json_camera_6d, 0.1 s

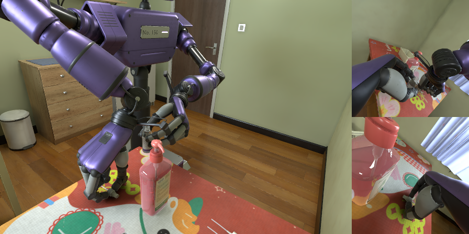R -229 263 706, -6 91 42, -58 31 -75, 4, tips 29 59 195, 31 103 198, 11 76 120, -17 71 108, -37 70 97. L -106 75 793, -75 56 -37, -62 -37 70, 33, tips 26 -52 217, 41 -110 219, 11 -112 219, -17 -74 101, -38 -72 92. Camera 553, 6 -90 -42
{"right": {"position": [-0.229, 0.263, 0.706], "rotation": [0.810, 0.291, -0.509, -0.583, 0.309, -0.752], "gripper": 0.004, "thumb": [0.029, 0.059, 0.195], "index": [0.031, 0.103, 0.198], "middle": [0.011, 0.076, 0.120], "ring": [-0.017, 0.071, 0.108], "little": [-0.037, 0.070, 0.097]}, "left": {"position": [-0.106, 0.075, 0.793], "rotation": [-0.253, -0.747, -0.615, -0.616, -0.366, 0.697], "gripper": 0.033, "thumb": [0.026, -0.052, 0.217], "index": [0.041, -0.110, 0.219], "middle": [0.011, -0.112, 0.219], "ring": [-0.017, -0.074, 0.101], "little": [-0.038, -0.072, 0.092]}}

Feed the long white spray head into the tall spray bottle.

{"right": {"position": [-0.228, 0.263, 0.706], "rotation": [0.811, 0.291, -0.509, -0.583, 0.309, -0.752], "gripper": 0.000, "thumb": [0.029, 0.063, 0.194], "index": [0.031, 0.099, 0.196], "middle": [0.011, 0.076, 0.115], "ring": [-0.017, 0.072, 0.103], "little": [-0.036, 0.071, 0.093]}, "left": {"position": [-0.106, 0.075, 0.793], "rotation": [-0.252, -0.746, -0.616, -0.616, -0.368, 0.697], "gripper": 0.017, "thumb": [0.026, -0.058, 0.216], "index": [0.041, -0.109, 0.219], "middle": [0.011, -0.109, 0.218], "ring": [-0.017, -0.075, 0.101], "little": [-0.038, -0.072, 0.091]}}
